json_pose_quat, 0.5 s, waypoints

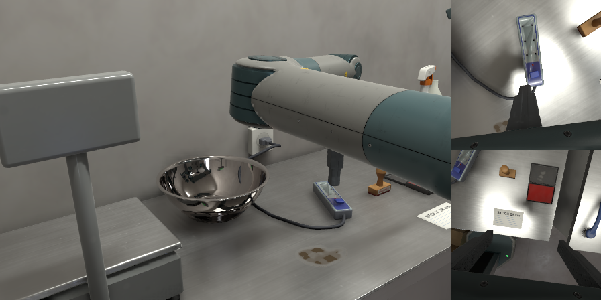R 490 -337 274, 0 0 -100, 0 -100 0, 128. L 634 -32 100, -1 1 -100, -44 -90 0, 0. Camera 15 650 502, 80 -49 -34, -53 -85 -3
{"right": {"position": [0.490, -0.337, 0.274], "rotation": [0.000, -1.000, 0.000, 0.001], "gripper": 0.128}, "left": {"position": [0.634, -0.032, 0.100], "rotation": [0.003, -0.975, 0.224, 0.005], "gripper": 0.000}}

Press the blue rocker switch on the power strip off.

{"right": {"position": [0.491, -0.336, 0.274], "rotation": [0.000, -1.000, 0.000, 0.000]}, "left": {"position": [0.644, -0.043, 0.068], "rotation": [0.002, -0.975, 0.223, -0.001]}}
